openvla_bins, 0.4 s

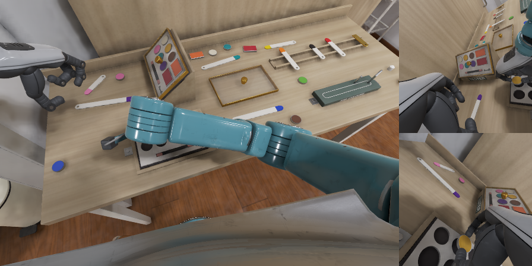R -116 -14 519, 0 48 88, -19 -86 47, 14, tips 17 26 107, 18 66 108, 6 45 63. L -267 -80 391, 0 48 88, -40 80 -44, 21, tips 17 -22 106, 17 -72 108, 6 -43 74. Base. Camera 466, 0 -48 -88

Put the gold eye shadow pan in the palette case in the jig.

128 129 130 128 129 128 0 128 128 128 128 128 128 128 128 128 128 128 128 128 128 128 57 128 128 128 128 128 128 128 128 128 128 128 128
